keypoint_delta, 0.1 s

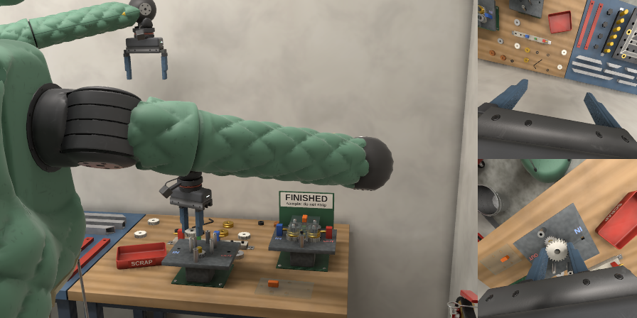R -144 568 1390, 0 100 0, -85 0 52, 37. L -304 178 1759, 0 100 0, -98 0 19, 110. Base. Camera 718, -1 26 97, 100 3 0

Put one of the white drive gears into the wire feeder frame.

R538502507493500505510501495 L500500500 B500500500
